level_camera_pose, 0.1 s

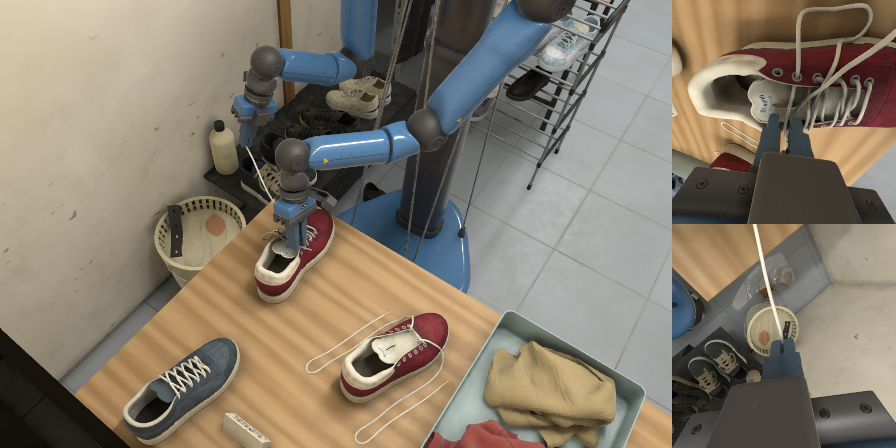R -210 1067 1035, -30 93 -20, -81 -36 -46, 3. L -71 1119 762, 2 94 -34, 61 26 75, 13. Base. Camera 2039, 1 81 59, 100 -2 0
R448767509470593480419464454003 L482780440502594466561526575013 B500500500

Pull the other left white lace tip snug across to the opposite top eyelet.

R448767509470593480419464454000 L483780440499594466554529579013
